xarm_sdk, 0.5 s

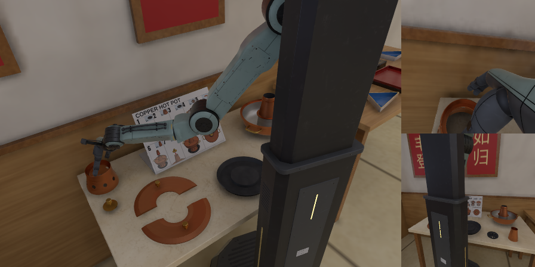R 421 639 129, 5 46 -89, 100 -9 1, 115, tips 19 -13 147, 30 125 149, 8 126 150, -13 48 80. Base. Camera -625 458 911, 79 -22 -57, -31 -95 -6
arm.set_servo_cartesian([420.6, 639.2, 129.0, 179.6, -27.4, 85.1])
arm.set_gripper_position(850)
arm.move_thumb(19.4, -13.0, 147.5)
arm.move_index(30.5, 125.0, 149.2)
arm.move_middle(8.1, 125.7, 149.9)
arm.move_ring(-13.2, 48.2, 79.6)
base.move(0.0, 0.0, 0.0)

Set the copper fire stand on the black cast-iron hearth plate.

arm.set_servo_cartesian([419.9, 639.6, 116.8, 179.7, -27.4, 85.0])
arm.move_thumb(19.3, -12.7, 147.6)
arm.move_ring(-12.9, 48.1, 80.0)
